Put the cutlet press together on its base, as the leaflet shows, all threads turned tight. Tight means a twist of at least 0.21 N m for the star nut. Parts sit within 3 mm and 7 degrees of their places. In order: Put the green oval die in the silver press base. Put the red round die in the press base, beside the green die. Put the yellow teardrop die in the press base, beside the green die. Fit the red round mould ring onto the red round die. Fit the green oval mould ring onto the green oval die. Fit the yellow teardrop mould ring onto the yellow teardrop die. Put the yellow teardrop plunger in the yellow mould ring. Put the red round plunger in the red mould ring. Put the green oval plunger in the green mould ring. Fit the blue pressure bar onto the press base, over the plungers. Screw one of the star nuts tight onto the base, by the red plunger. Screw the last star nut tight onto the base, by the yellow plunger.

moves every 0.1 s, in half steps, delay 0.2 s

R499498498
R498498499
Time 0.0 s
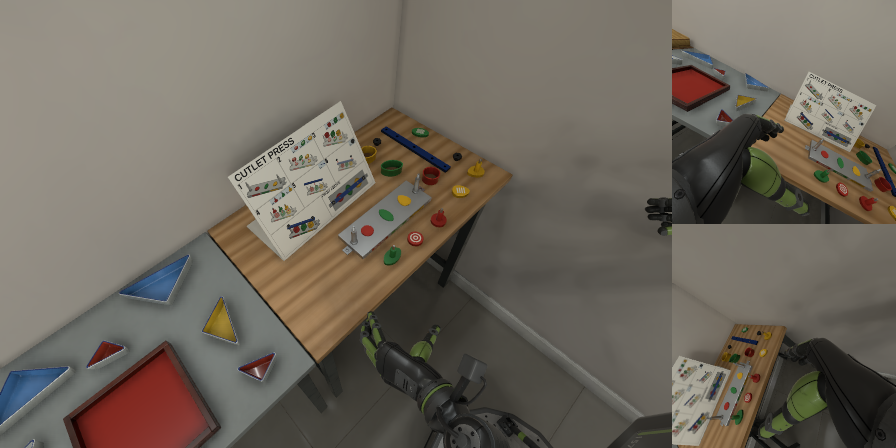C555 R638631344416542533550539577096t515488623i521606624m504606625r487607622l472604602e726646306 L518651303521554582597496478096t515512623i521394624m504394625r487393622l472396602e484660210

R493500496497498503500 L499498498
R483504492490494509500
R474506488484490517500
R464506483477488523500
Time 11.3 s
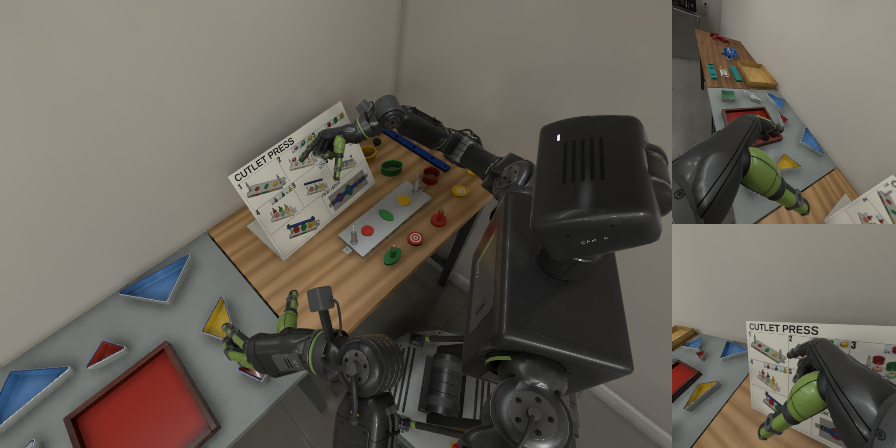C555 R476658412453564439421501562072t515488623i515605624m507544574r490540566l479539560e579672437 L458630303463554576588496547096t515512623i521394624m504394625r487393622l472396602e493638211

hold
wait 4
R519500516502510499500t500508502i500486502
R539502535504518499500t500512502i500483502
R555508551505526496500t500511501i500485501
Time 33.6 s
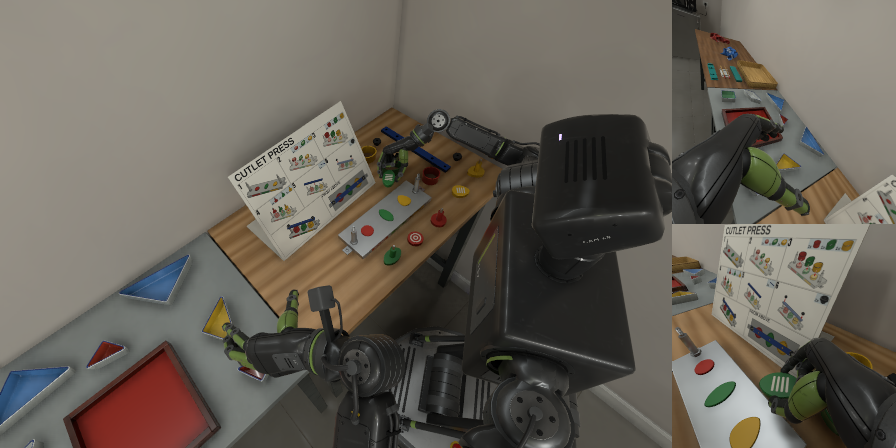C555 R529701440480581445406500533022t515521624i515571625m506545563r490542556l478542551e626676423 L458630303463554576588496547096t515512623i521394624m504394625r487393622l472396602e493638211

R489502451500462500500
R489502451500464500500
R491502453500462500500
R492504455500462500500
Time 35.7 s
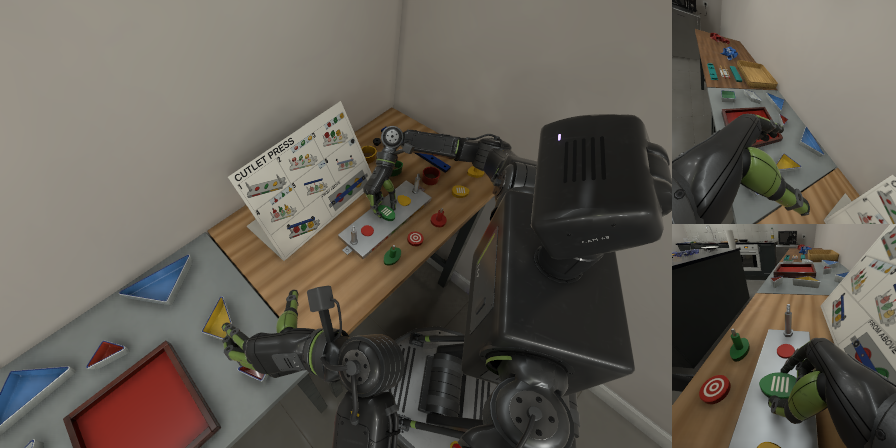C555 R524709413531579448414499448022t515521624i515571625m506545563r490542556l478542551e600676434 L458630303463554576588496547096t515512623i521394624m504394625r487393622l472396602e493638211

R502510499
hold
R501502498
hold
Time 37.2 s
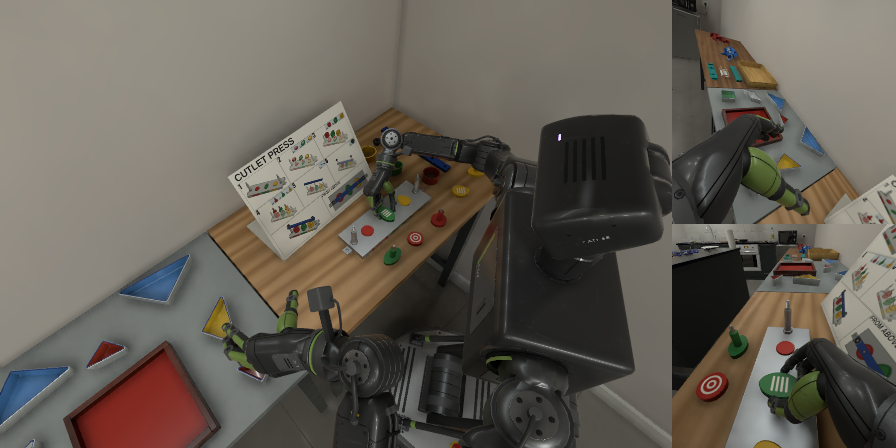C555 R524712413531579447414499448023t516520624i515572626m506545563r490542556l478542551e600677434 L458630303463554576588496547096t515512623i521394624m504394625r487393622l472396602e493638211

Rt498491500m500500506r500497503l501497503
Rt498491500i500505500m500500506r500499506l501498505
Rt497493500m500500506r500499504
Rm500499505r500500503l500500502
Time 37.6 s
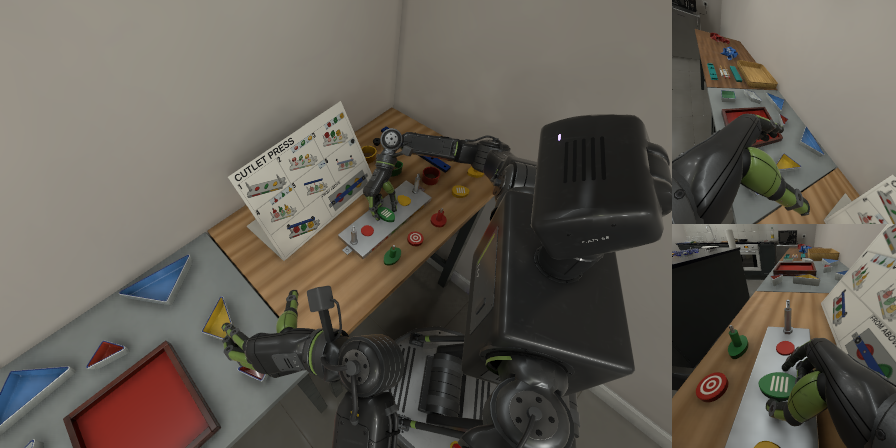C555 R524712413531579447414499448033t517514624i515580626m506544566r490541558l478540552e600677434 L458630303463554576588496547096t515512623i521394624m504394625r487393622l472396602e493638211

Rm500499504r500500502l500500502
R504486499t497498500m500500503r500500502
R503460497r500500502
R497432488498508501500t500503500r500500502l501500502
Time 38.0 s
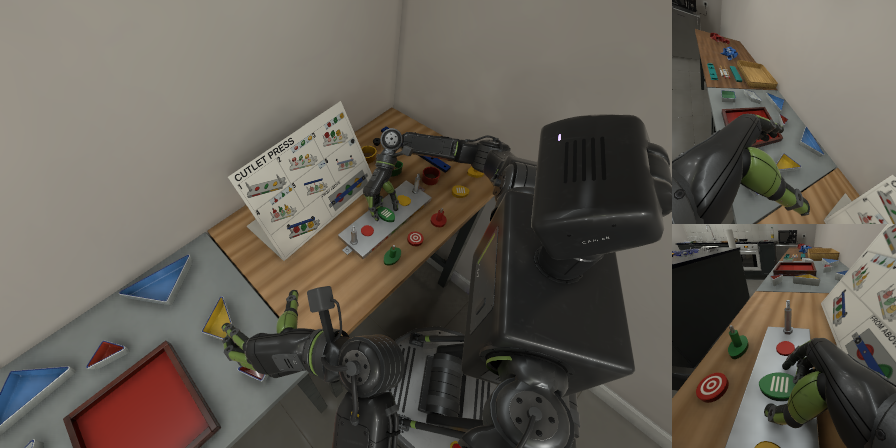C555 R524712413531579448414499448038t516509624i515581626m506543573r490540562l478539556e600677434 L458630303463554576588496547096t515512623i521394624m504394625r487393622l472396602e493638211

R487412475496520499500t501504500r500500502
R476412459495530497500r500500502
R468422444495536497500t501502500l500500501
R462436436493538498500
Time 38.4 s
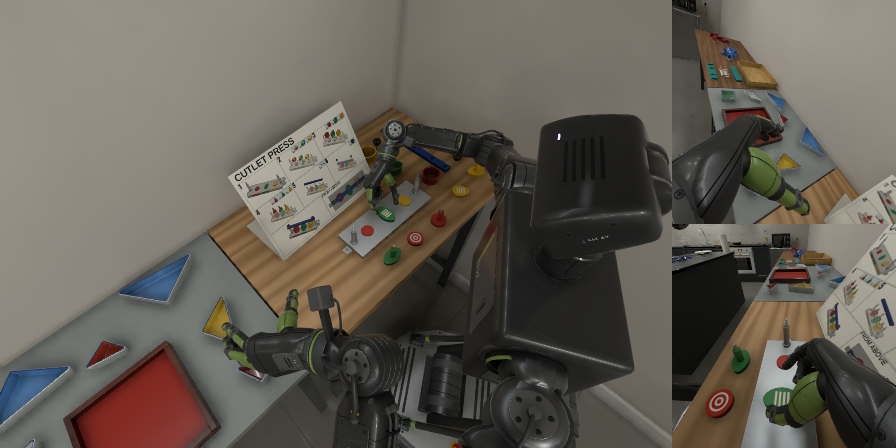C555 R522699411527579445411499454037t514510624i515581626m506544574r490540565l479539558e602672436 L458630303463554576588496547096t515512623i521394624m504394625r487393622l472396602e493638211

R458444431492538500500
R455448427494538500500
R454452423494538500500
R452456422492538500500
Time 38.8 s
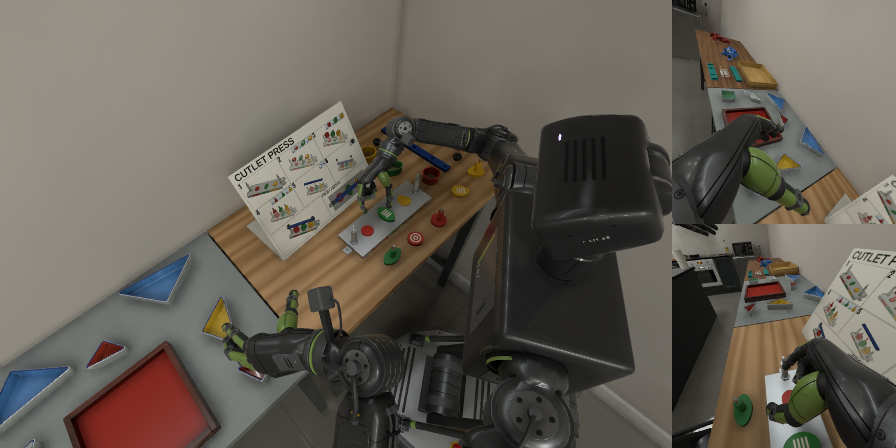C555 R513684398512576436402499481035t515512624i515581626m506544574r490540566l479539559e603669437 L458630303463554576588496547096t515512623i521394624m504394625r487393622l472396602e493638211

R451460418492538500500
R451462418492536500500e416536488
R451464418494538502500e395550473
R449466419494538502500
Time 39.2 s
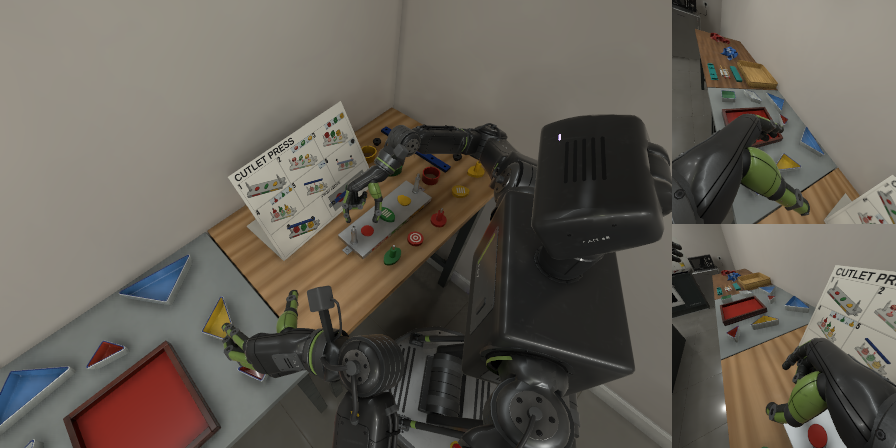C555 R501675381494574432400500509035t515512624i515581626m506544574r490540566l479539559e594669439 L458630303463554575588496547096t515512623i521394624m504394625r487393622l472396602e493638211

R449466419492538502500
R450468422492540502500
R452470424495540504500
R455472425495538504500
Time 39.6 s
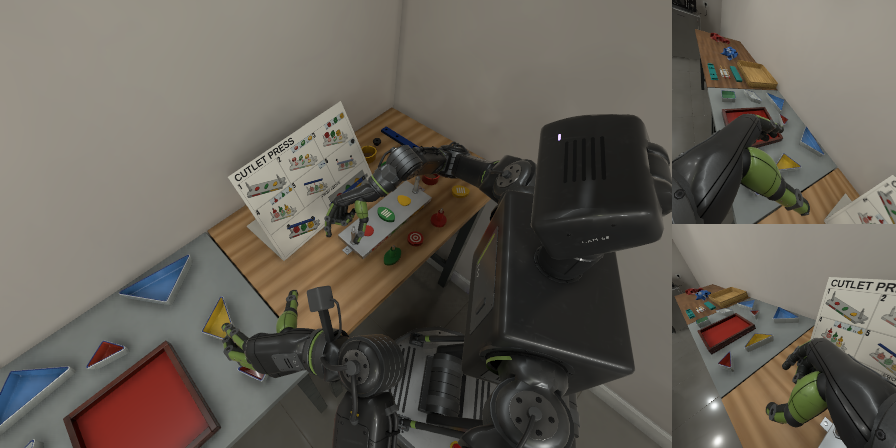C555 R488668363475570434407500536035t515512624i515581626m506544574r490540566l479539559e568679430 L458630303463554575588496547096t515512623i521394624m504394625r487393622l472396602e493638211

R456474429495538504500
R457478433495538504500
R462482438495538504500e416480411
R472486452495534504500e435468435
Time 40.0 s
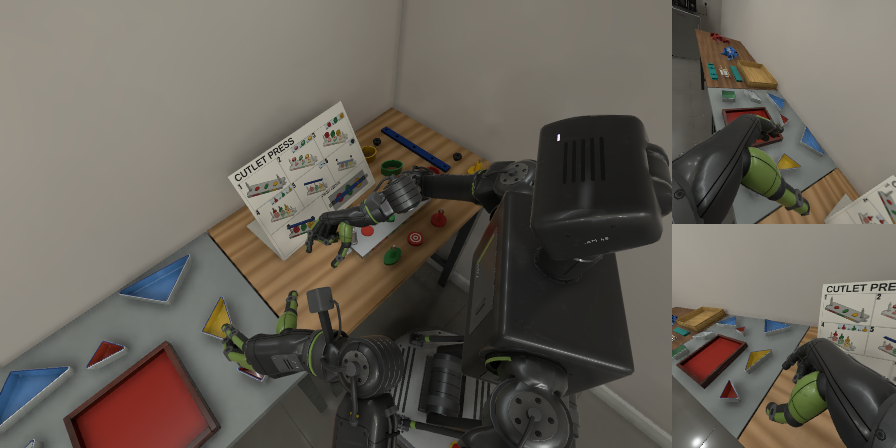C555 R478663348457568440419500558035t515512624i515581626m506544574r490540566l479539559e540682411 L458630302463554576588496547096t515512623i521394624m504394625r487393622l472396602e493638211

R484490471497524503500e458470462
R492494488499514502500e478482481
hold
R502498501
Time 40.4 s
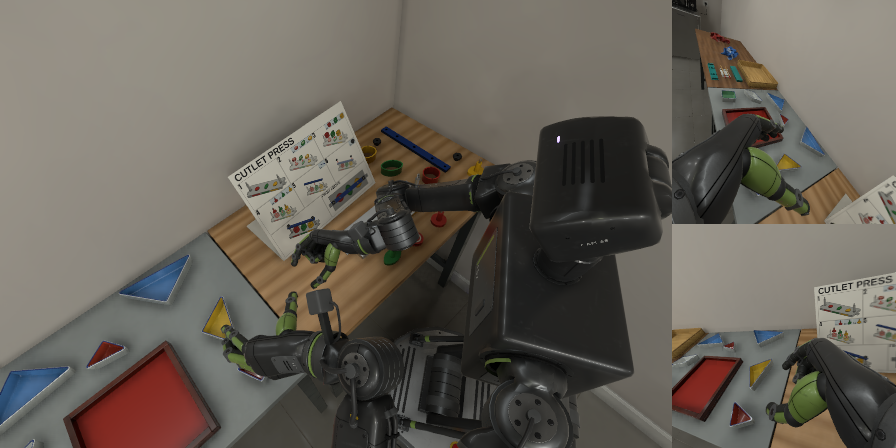C555 R469659336441565452437500577035t515512624i515581626m506544574r490540566l479539559e526676397 L458630302463554576588495547096t515512623i521394624m504394625r487393622l472396602e493638211

R504498501500500500500
hold
hold
hold
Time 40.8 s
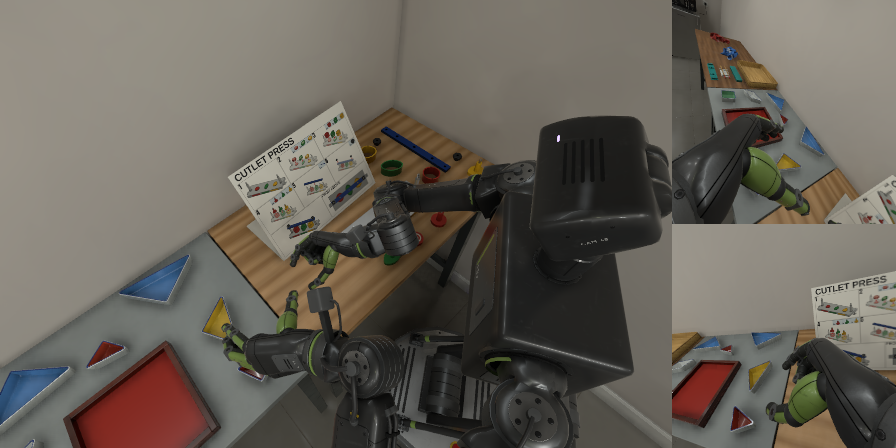C555 R469659335439564454440500580035t515512624i515581626m506544574r490540566l479539559e525675396 L458630302463554576588496547096t515512623i521394624m504394625r487393622l472396602e493638211

hold
R504500505
hold
hold
hold
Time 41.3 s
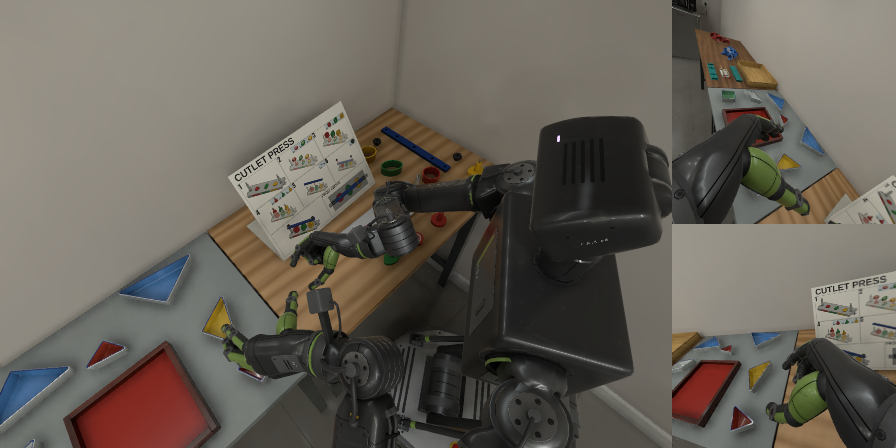C555 R469659335439564454440500580035t515512624i515581626m506544574r490540566l479539559e525675396 L458630302463554576588496547096t515512623i521394624m504394625r487393622l472396602e493638211

B500500498
B500500493
B501500485
B501500477
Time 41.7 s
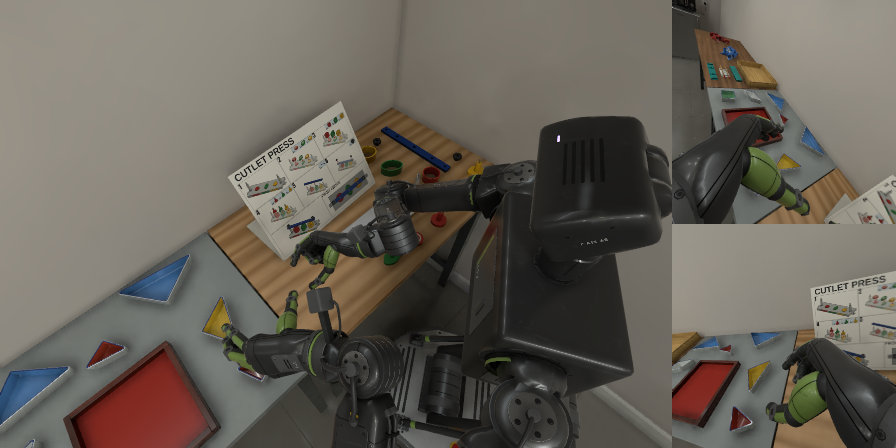C555 R469659336439564454440500580035t515512624i515581626m506544574r490540566l479539559e525675396 L458630302463554576588496547096t515512623i521394624m504394625r487393622l472396602e493638211

B502500469
B502501462
B503501455
B503500449
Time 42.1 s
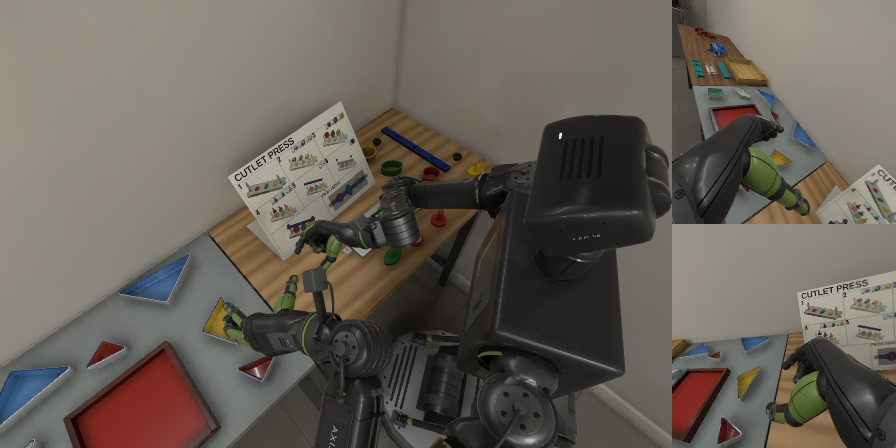C555 R470659343436564458446500584035t515512624i515581626m506544574r490540566l479539559e530675400 L457630310468554578591496541096t515512623i521394624m504394625r487393622l472396602e486638217

B503500443
B503500437
B503501432
B504501428
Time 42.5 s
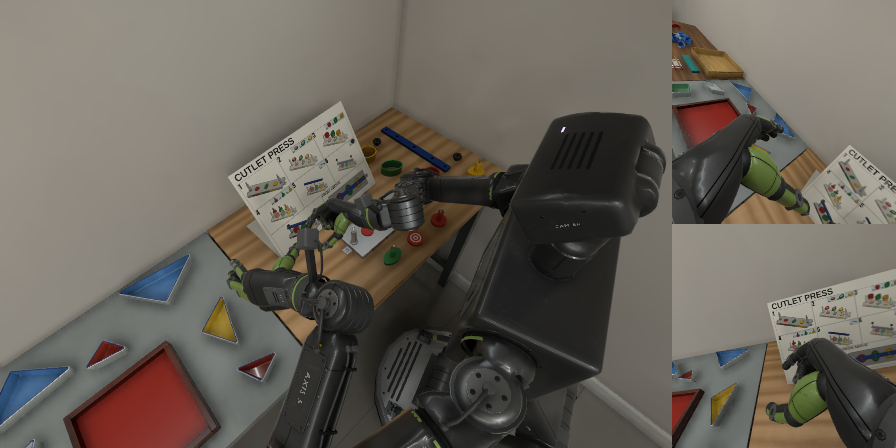C555 R476659362429564470461500592035t515512624i515581626m506544574r490540566l479539559e543676406 L457630332482554582597495524096t515512623i521394624m504394625r487393622l472396602e471638233

B504500424
B504500422
B504500419
B505501418
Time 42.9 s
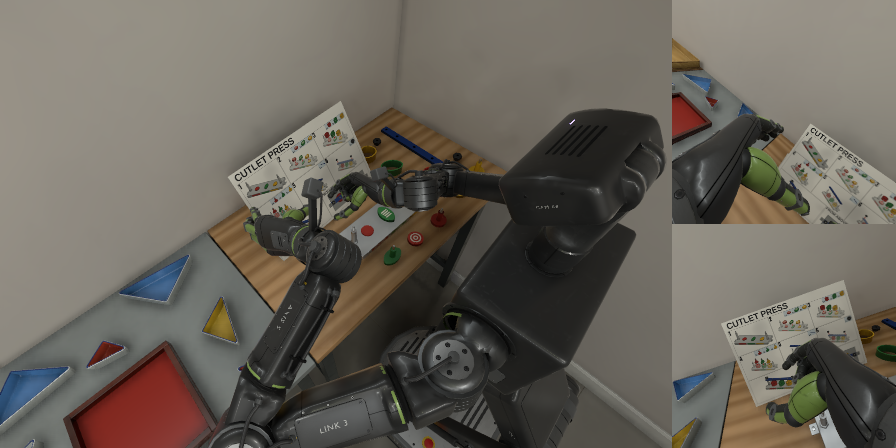C555 R488659384425564487483500598035t515512624i515581626m506544574r490540566l479539559e563676412 L463630359501554584600495502096t515512623i521394624m504394625r487393622l472396602e455638258

B505501417
B504501418
B504500418
B504500420
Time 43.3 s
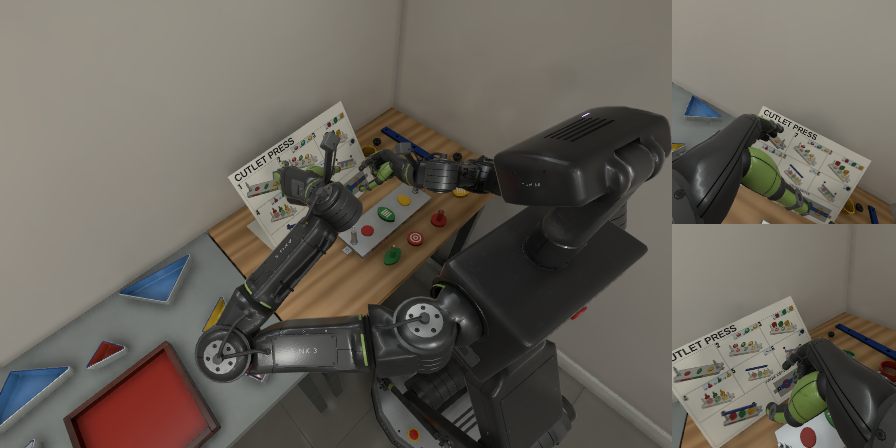C555 R507659405424564506508500600035t515512624i515581626m506544574r490540566l479539559e586676414 L477630388522554581597496477096t515512623i521394624m504394625r487393622l472396602e444638291

B504500422
B504500426
B504501429
B503501434
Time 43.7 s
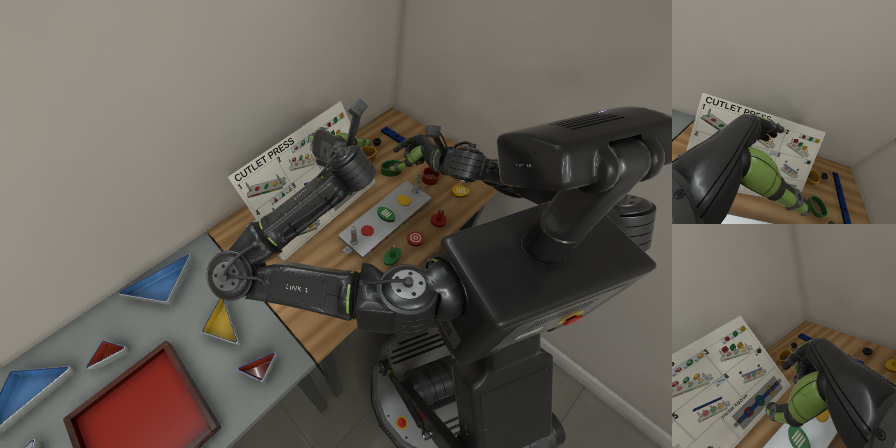C555 R530659420427564524532500595035t515512624i515581626m506544574r490540566l479539559e609675410 L497630410541554574589496454096t515512623i521394624m504394625r487393622l472396602e441638325

B503500439
B503500445
B503501451
B502501458
